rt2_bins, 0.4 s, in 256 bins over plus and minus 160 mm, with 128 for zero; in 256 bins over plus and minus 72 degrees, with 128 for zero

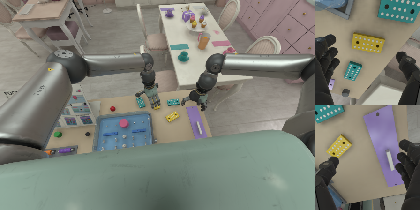R 421 -267 153, 0 1 -100, -26 -97 -1, 103, tips 0 -61 146, 23 60 147, 0 59 147, -23 59 147. L 525 -21 108, 0 -4 -100, 94 35 -2, 103, tips 0 61 146, 23 -60 147, 0 -60 147, -23 -59 147. Base. Camera 120 -11 783, 46 -6 -89, -12 -99 0

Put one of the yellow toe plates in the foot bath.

0 128 128 128 128 128 128 46 128 128 128 128 128 128 128 128 128 128 128 128 133 121 90 128 127 128 45 128 128 128 128 128 128 128 128 128 128 128 128 128 128 128
